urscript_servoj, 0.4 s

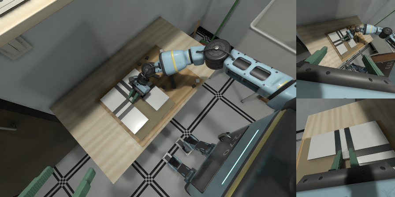R joints 87 15 -110 58 -32 39 -82, 546 24 61, 1 76 -66, 100 0 0, 21. L joints 13 109 16 113 -37 59 -18, 389 314 456, 38 -64 -67, -70 -67 25, 110. Torso joints 510. Base. Camera 294 136 806, 23 -23 -95, -73 -68 -1
servoj([1.5194, 0.2563, -1.9266, 1.0210, -0.5538, 0.6822, -1.4318]) # right
rq_move(207) # right
servoj([0.2333, 1.9086, 0.2751, 1.9799, -0.6435, 1.0332, -0.3112]) # left
rq_move(0) # left
set_torso([0.510])
set_base([0.000, 0.000, 0.0000])

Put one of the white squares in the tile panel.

servoj([1.4823, 0.2210, -1.9194, 0.9578, -0.5590, 0.6920, -1.4531]) # right
rq_move(225) # right
servoj([0.2329, 1.9094, 0.2757, 1.9804, -0.6433, 1.0326, -0.3107]) # left
set_base([0.000, 0.000, -0.0003])
